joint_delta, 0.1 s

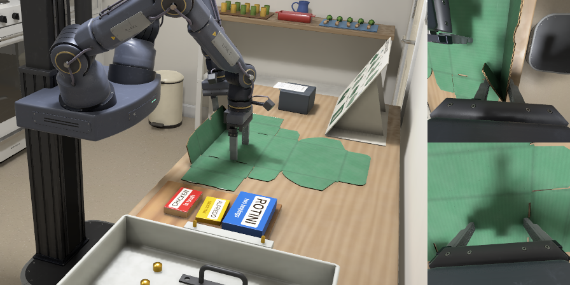R joints -11 60 9 91 -47 41 56, 499 -42 15, 7 0 -100, -2 -100 0, 110. L joints -40 46 -28 122 -14 11 -59, 408 103 52, 21 0 -98, -98 2 -20, 38. Torso joints 534. Base. Camera 823 -1417 644, -26 88 -40, 95 31 6

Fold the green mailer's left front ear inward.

R491514489497490497509501 L462513499501513500527480 T499 B500500500
